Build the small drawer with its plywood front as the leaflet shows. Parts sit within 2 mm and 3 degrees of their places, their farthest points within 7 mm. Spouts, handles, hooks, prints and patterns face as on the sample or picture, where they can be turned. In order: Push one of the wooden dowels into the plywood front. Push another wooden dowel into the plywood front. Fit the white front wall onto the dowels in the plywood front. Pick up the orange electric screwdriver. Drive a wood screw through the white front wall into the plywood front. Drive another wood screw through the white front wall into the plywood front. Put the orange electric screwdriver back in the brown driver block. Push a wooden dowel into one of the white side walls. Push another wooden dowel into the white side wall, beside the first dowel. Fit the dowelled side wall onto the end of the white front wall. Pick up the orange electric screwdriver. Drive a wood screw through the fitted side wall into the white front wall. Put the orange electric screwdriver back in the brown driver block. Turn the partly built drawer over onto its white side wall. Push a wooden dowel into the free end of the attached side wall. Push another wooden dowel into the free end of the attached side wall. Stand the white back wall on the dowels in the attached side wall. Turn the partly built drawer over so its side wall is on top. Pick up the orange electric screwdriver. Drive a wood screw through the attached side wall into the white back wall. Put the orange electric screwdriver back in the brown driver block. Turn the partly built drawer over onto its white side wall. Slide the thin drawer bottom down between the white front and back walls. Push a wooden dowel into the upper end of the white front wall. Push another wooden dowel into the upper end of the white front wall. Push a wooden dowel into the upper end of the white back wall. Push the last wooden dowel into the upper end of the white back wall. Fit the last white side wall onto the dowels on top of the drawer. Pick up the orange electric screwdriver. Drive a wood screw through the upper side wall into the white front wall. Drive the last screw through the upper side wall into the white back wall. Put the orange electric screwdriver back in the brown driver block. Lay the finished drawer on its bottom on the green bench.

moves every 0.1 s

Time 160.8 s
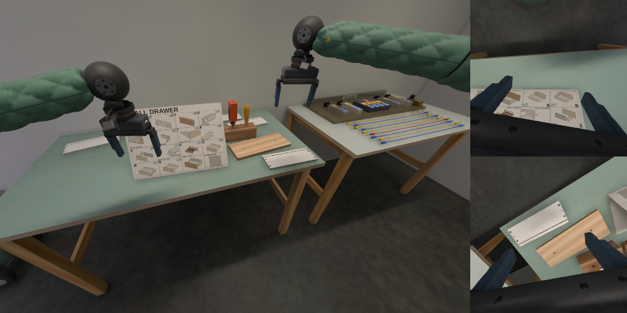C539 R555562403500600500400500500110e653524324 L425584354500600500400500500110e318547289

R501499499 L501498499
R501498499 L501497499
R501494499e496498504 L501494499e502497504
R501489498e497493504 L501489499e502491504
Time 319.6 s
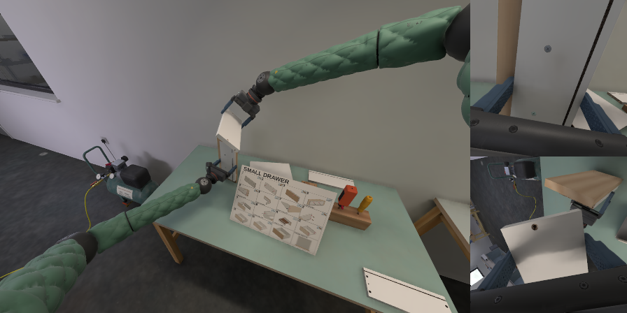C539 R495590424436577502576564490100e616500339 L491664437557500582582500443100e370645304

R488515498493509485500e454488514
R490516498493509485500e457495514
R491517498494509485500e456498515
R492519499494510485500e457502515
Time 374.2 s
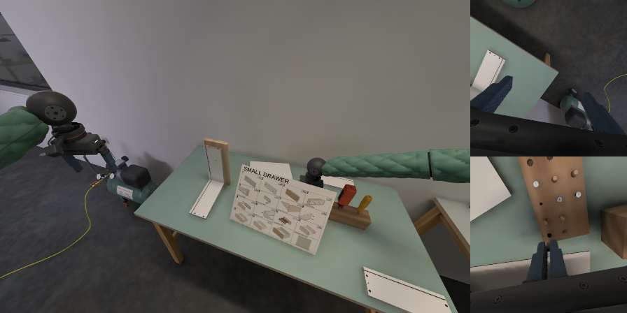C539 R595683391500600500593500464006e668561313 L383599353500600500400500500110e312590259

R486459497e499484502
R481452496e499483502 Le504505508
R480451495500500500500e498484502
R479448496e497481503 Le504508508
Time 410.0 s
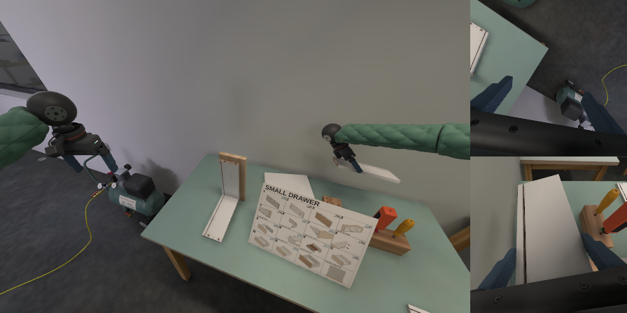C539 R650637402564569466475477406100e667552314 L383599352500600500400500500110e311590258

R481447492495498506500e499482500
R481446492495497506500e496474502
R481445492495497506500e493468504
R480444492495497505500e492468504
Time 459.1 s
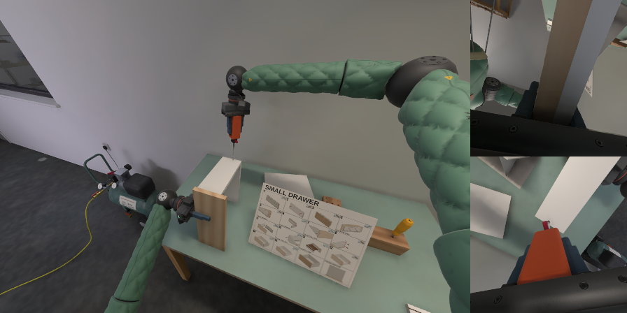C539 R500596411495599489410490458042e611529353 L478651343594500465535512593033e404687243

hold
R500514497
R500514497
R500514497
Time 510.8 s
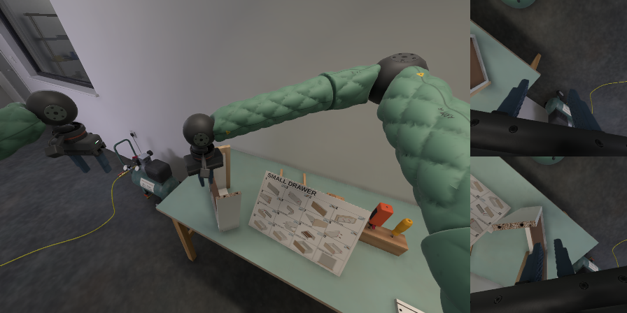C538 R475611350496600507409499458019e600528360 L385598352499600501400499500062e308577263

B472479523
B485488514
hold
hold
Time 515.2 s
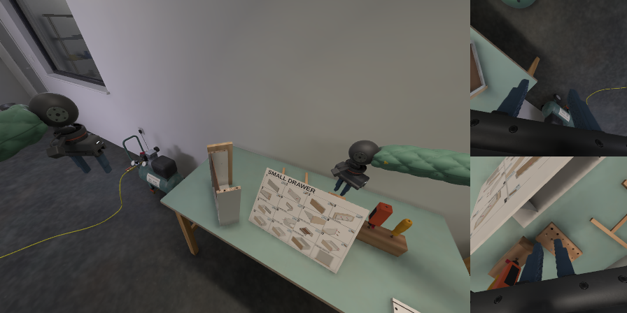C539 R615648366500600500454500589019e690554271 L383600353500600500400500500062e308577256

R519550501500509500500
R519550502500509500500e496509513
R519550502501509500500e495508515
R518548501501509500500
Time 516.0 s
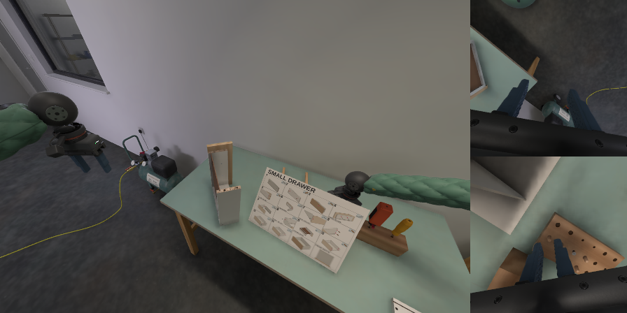C539 R628685368500600500474500597019e688563278 L383599352500600500400500500062e308577256

R500509499
R500502499500500500500
hold
hold
hold
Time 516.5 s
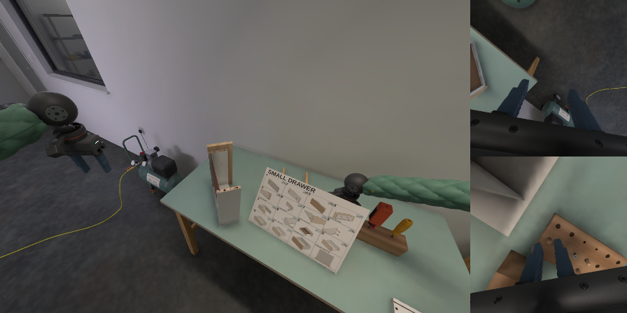C539 R628687368500600500474500597019e687564279 L383599352500600500400500500062e308577256

hold
hold
R499498499
hold
R499499499
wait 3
R500503499
R500508499e495502512
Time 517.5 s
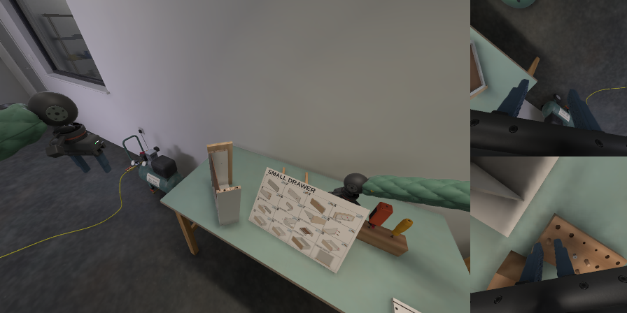C539 R628687368500600500474500597019e687564279 L383599352500600500400500500062e308577256

R500512499e495501513
R500512499
R500511499
R500507499
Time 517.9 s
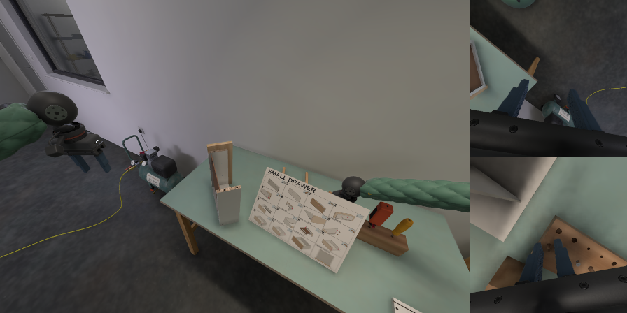C539 R628693368500600500474500597019e686564282 L383599352500600500400500500062e308577256

R500503498
R500500498
hold
R500499499500500500481
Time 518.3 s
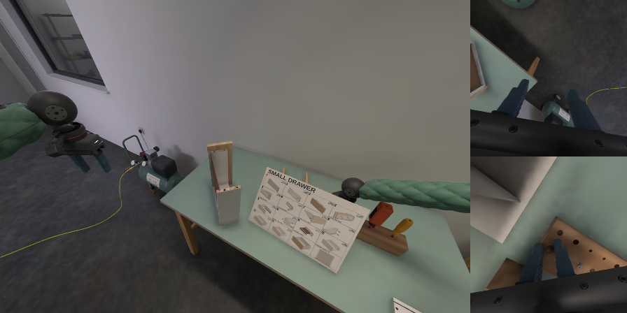C539 R628694368500600500474500597019e686565282 L383599352500600500400500500062e308577256

hold
hold
hold
hold
hold
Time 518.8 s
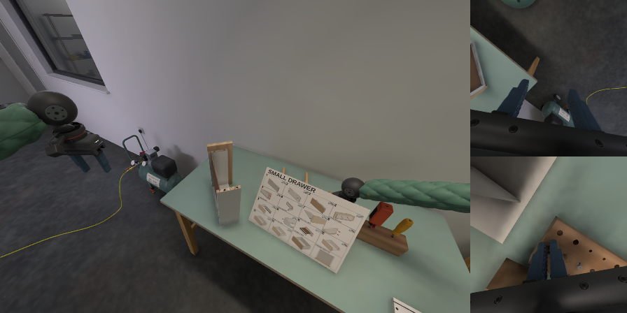C539 R628694368500600500474500597006e686565282 L383599352500600500400500500062e308577256

R500491499
R500482500
R499476500
R496472502
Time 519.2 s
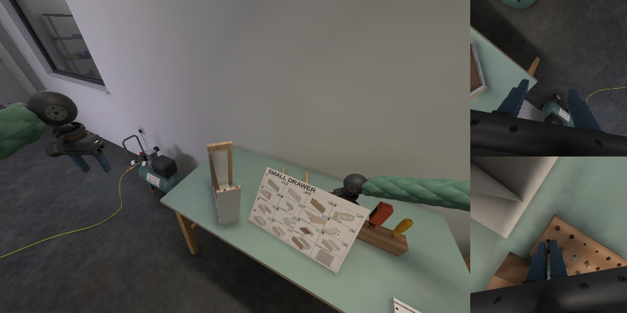C539 R628687368500600500474500597006e687563280 L383599352500600500400500500062e308577256

R488471507500496500500
R480469514501492500500
R473466521501489500500e490489525
R469463524500488500500
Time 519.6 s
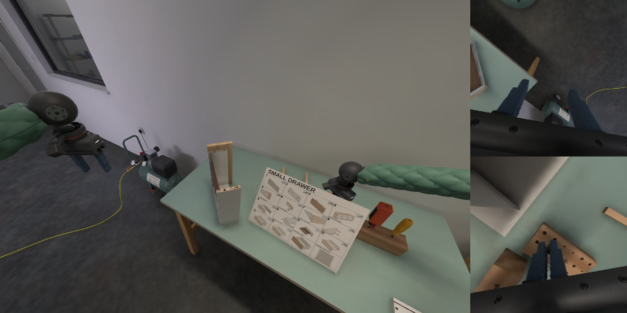C539 R619674375500600501463499593006e686560283 L383599353500600500400500500062e308577257

R467461525500488500500
R467461524500487500500
R468461523501487500500
R468462524501488500500e483487531
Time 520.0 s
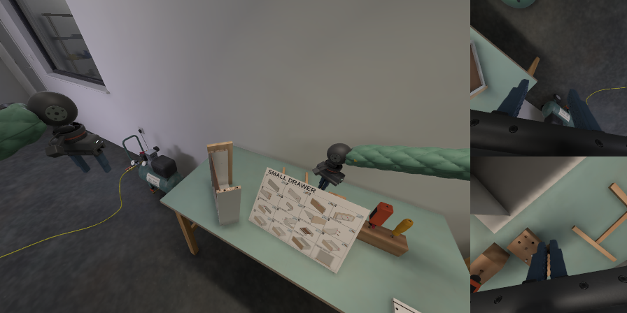C539 R607660384500600501448499586006e681555293 L383599352500600500400500500062e308577256

R468462524501488500500e481485533 Le503506508
R468462524500488500500e479485534
R468461525500488500500e479485532 Le503505507
R468463524501488500500e478486531
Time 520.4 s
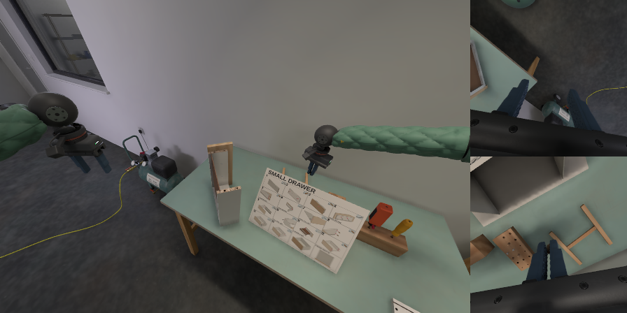C539 R592643396500600502432499574006e674548305 L383600352500600500400500500062e308576256

R469463523501488500500e477486530
R468460525501487500500
R468462524500487500500
R466463523501487500500
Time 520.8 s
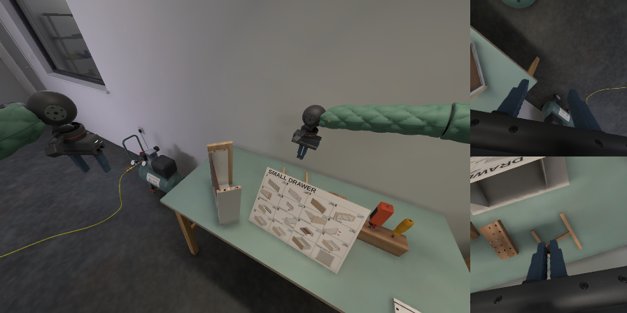C539 R580628406500600502421498561006e665542315 L383599352500600500400500500062e308577256

R464467521501487500500
R461471518501487500500e468489532
R456475515501486500500e465489533
R452479512501485500500e463492533
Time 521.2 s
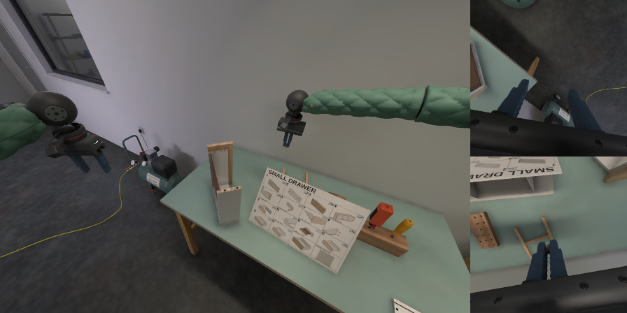C539 R560616415499600503409498542006e654536327 L384600352500600500400500500062e309576255

R449487508501484500500e462496532
R447491505501484500500e460499532
R447495502501485500500e460500530
R447498500501485500500e459501529
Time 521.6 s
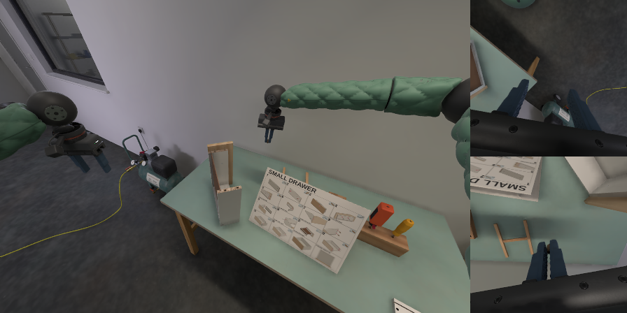C539 R537612417499600504402498520006e640534338 L384599352500600500400500500062e309576255

R446499499501485500500e456502529
R447498499501485500500e456503527
R447499499501485500500e455505526
R446499500501485500500e453506525
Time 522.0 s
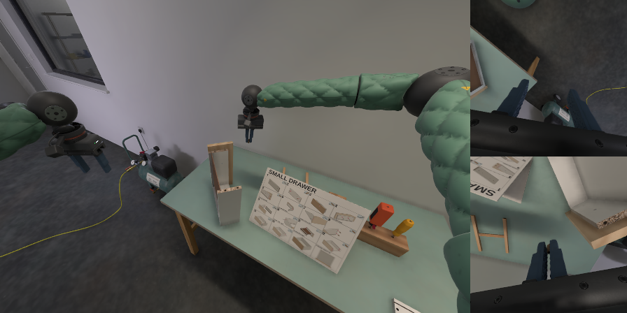C539 R514613417499600505400499498006e624533348 L384599352500600500400500500062e309577255

R446499500501485500500e450505524
R448498499501486500500
R455497499502488500500
R463499499501490500500
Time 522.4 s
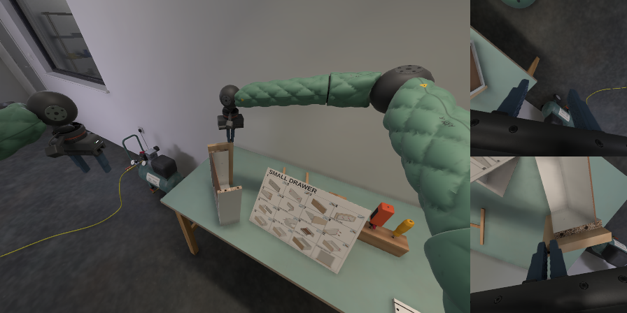C539 R495612417498600506402500480006e607534355 L384599352500600500400500500062e310577255

R478503500501493500500
R491507499
R499506499
R501502499500500500500
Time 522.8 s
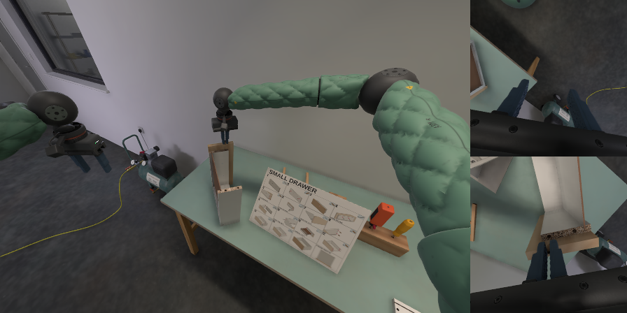C539 R489615418498600506403500474006e602535357 L385599351500600500400500500062e310577256

hold
hold
R501498499
hold
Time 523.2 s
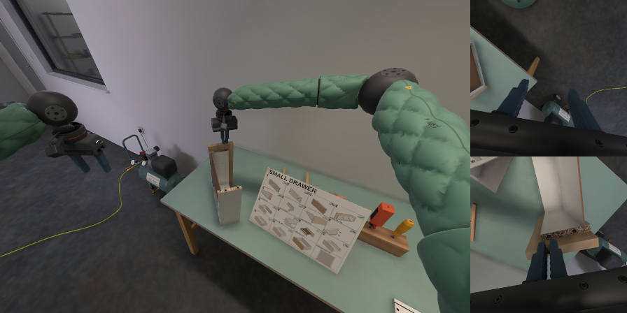C539 R488615418498600506403500474006e601536358 L384599352500600500400500500062e310577255

hold
hold
R503498499
hold
hold
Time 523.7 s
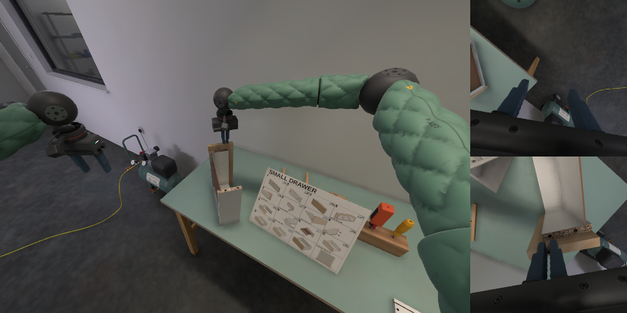C539 R489615418498600506403500474006e602535357 L385599352500600500400500500062e310577255

hold
R501505498
R501512499
R501518499
R501518500
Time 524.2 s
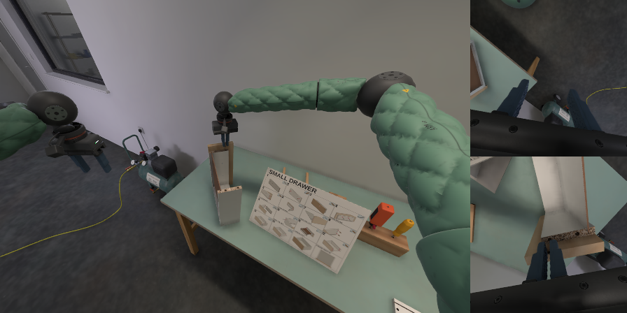C539 R489620418498600506403500474006e601538358 L384599352500600500400500500062e310577256

R501515499
R501509499
R501505499
R501504499
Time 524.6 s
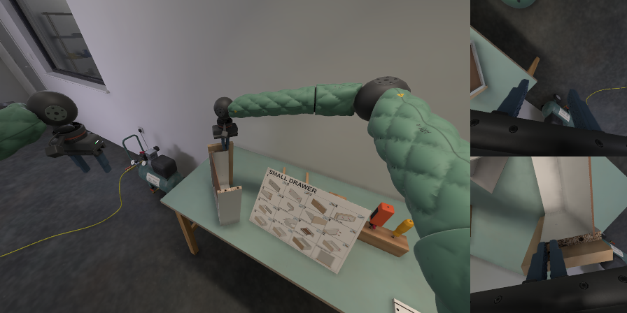C539 R489624418498600506403500474006e601541359 L384599352500600500400500500062e310577255

hold
hold
hold
R500500499e491503503
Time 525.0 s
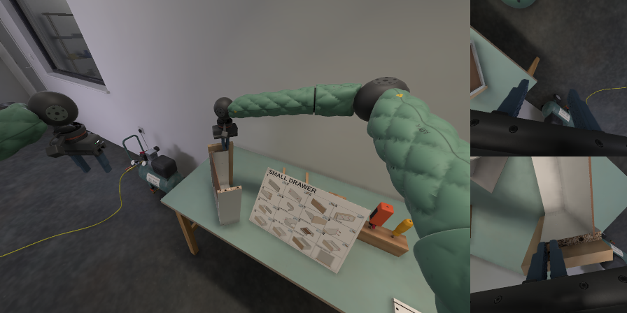C539 R489624419499600506403500474006e601541359 L384599352500600500400500500062e310577256

R500497498e493501502
R500498498e493501502
R501500498
R501501498
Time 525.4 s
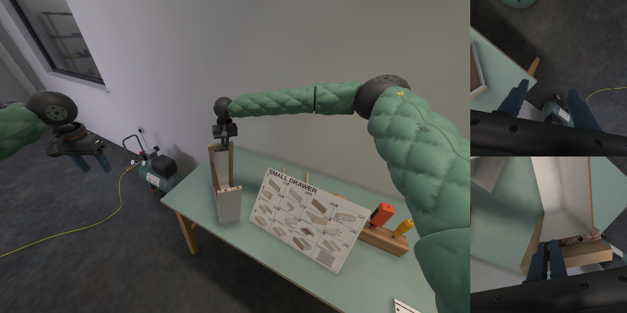C539 R489624418498600506403500474006e600540358 L384599352500600500400500500062e310577255

R501502498
hold
R501501499
hold
hold
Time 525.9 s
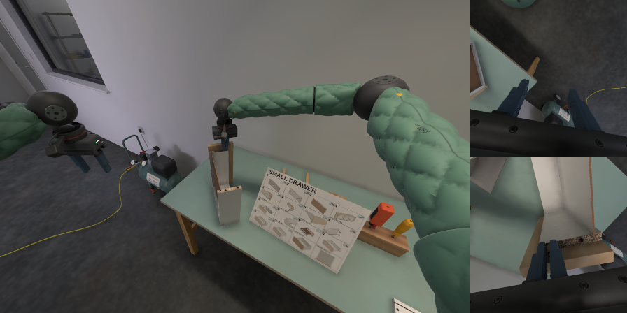C539 R488625418498600506403500474006e600540359 L384599352500600500400500500062e310577256

R501499499
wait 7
R501498499500500500511
hold
hold
hold
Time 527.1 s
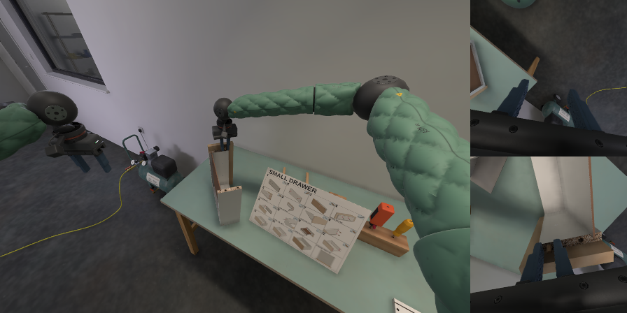C539 R488625418498600506403500474017e600540359 L384599352500600500400500500062e310577256

hold
R502495498
R503488497
R499486497
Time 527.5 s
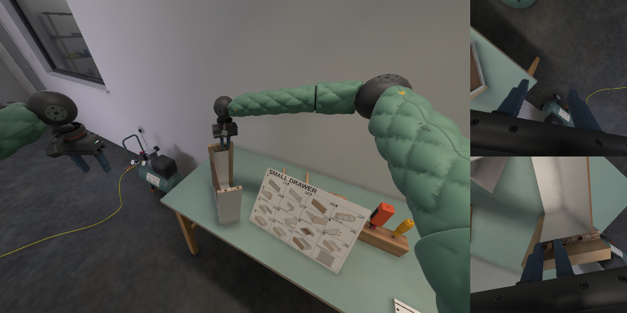C539 R489622418498600506403500474017e601539358 L385599351500600500400500500062e310577255

R493489496
R491497496
R494504497
R499509499
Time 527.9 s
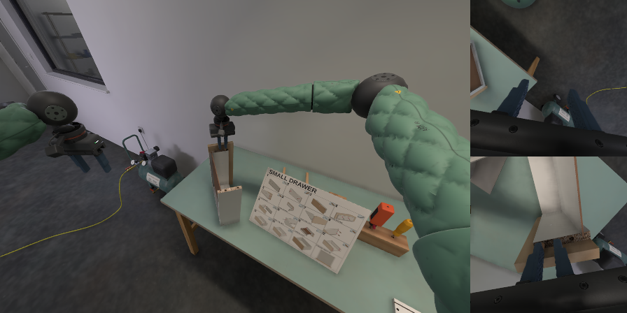C539 R486622417499600506403500474017e599539359 L384599352500600500400500500062e310577256

R501509499
R502508499
R502510499
R502510500
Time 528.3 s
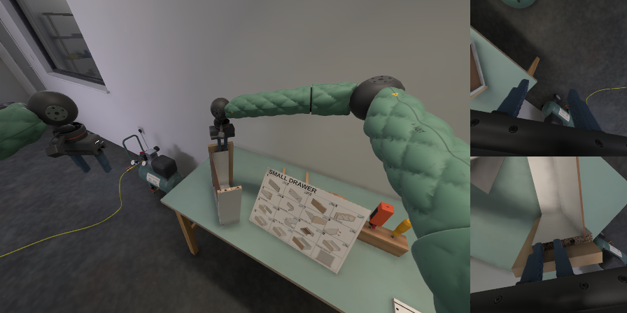C539 R485625418498600506403500474017e598540360 L385599352500600500400500500062e310577256

hold
hold
hold
R502498499
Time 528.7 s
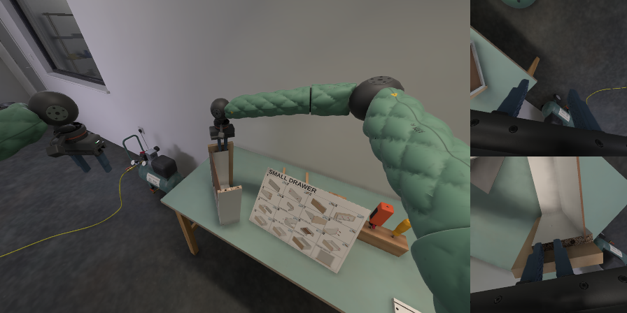C539 R485625418499600506403500474017e598541360 L384599352500600500400500500062e310577257

R502489498
R502479498
R502472496
R506470495e498488499
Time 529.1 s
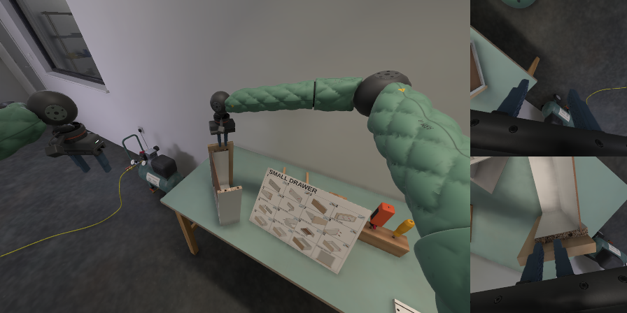C539 R486617416498600506403500474017e599537358 L385599351500600500400500500062e310577255

R513473496500502500500
R527482499500507501500
R541492500499511501500
R552497501499513501500
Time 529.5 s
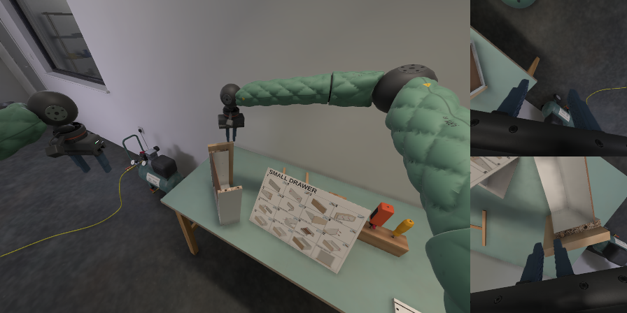C539 R499611417498600506401499485017e609533355 L385599352500600500400500500062e310577256

R556499501499514501500e533501487
R556499500499515500500
R557497500499515500500
R556498499499515500500
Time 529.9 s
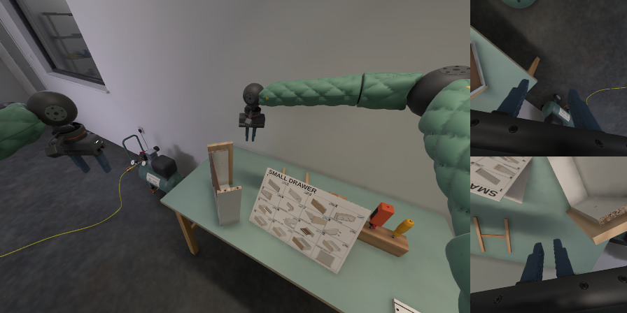C539 R522611417499600505400498507017e625533347 L384599351500600500400500500062e309577255

R557499500499515500500e532504482
R556500501499515501500e529503482
R557500501499515501500
R557501499499515500500
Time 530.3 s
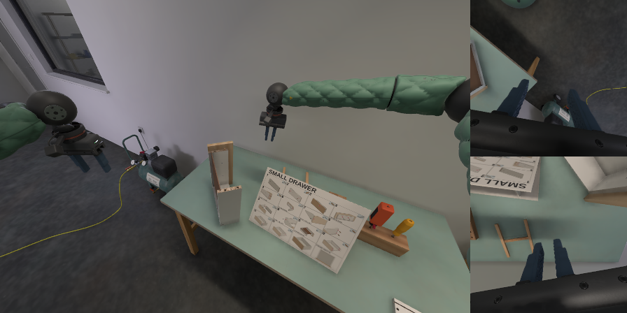C539 R542611418498600504403497526017e641533337 L384599352500600500400500500062e309577256

R557504497499515500500
R554509494500515500500e526508480
R552514490500515500500e524507480
R549520486499515500500
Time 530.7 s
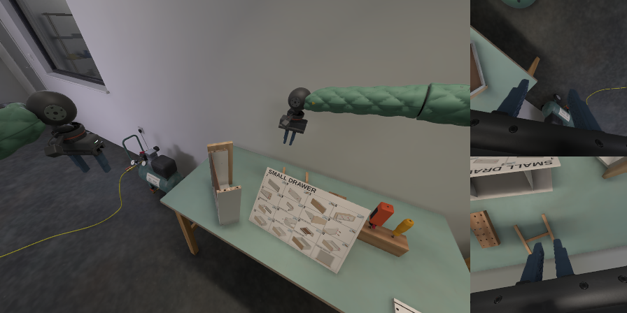C539 R567616415499600503413498549017e654535326 L384599352500600500400500500062e309576255

R546526482499514500500
R541531480499513500500
R538534477499512500500
R536536476500512500500e518516481
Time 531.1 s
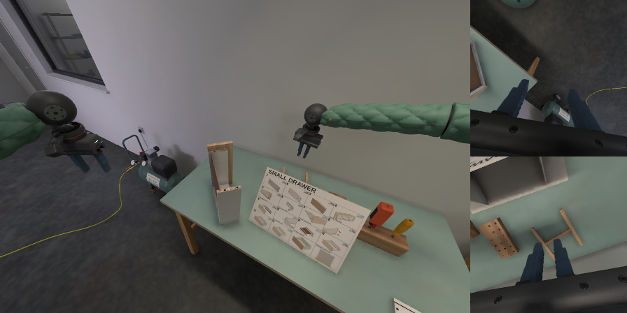C539 R584630407499600502424498565017e666542315 L384599352500600500400500500062e308576255

R535536476500512500500e516514482
R536536475500512500500
R535537475499512500500
R535537475499513500500
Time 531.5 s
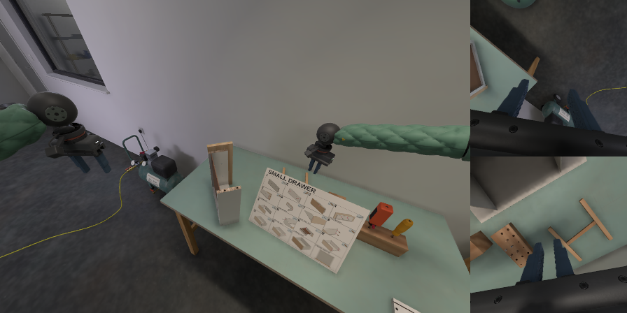C539 R598646397500600501437499577017e674549305 L383599352500600500400500500062e308576256

R534536476500512500500
R535535476500512500500
R534535476500512501500e510512482
R534535476499512500500
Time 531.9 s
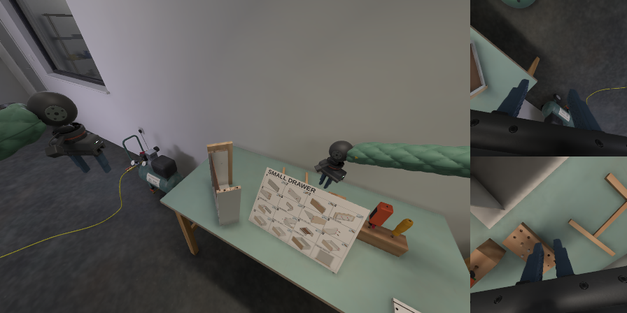C539 R613662387499600501452499588017e681554294 L383599352500600500400500500062e308576256

R534536475499512500500
R534536476500512500500
R534535476500512500500
R530531479500511500500
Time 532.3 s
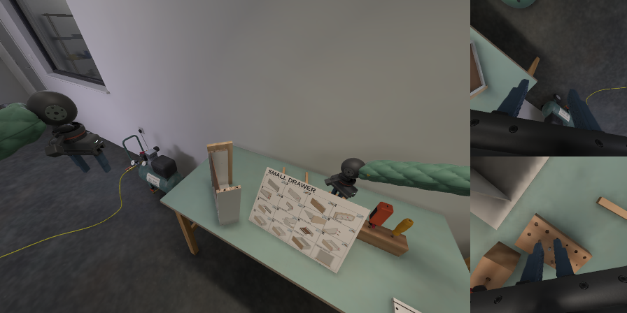C539 R625675379500600500466500594017e685560284 L383599352500600500400500500062e308577256

R524527483500509500500e502506495
R515523489
R506518495500502499500
R500509498
